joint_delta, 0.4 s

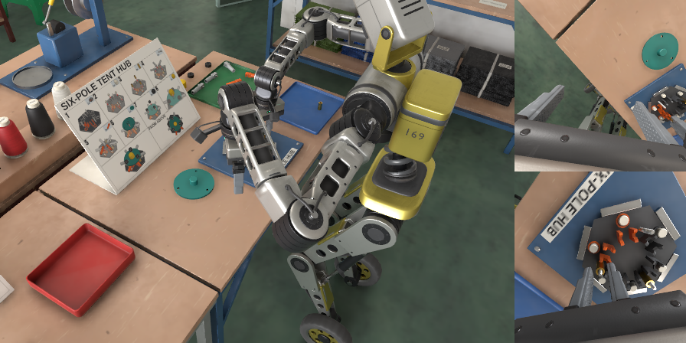R joints 86 8 -100 97 -95 80 -60, 369 40 61, 0 0 -100, 51 86 0, 23. L joints 124 95 -98 129 -75 112 -106, 271 377 240, 0 0 -100, 60 -80 0, 110. Torso joints 390. Base. Camera -110 1018 997, 32 -63 -71, -87 -48 4

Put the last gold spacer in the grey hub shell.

R502500502501502502500505 B500500500
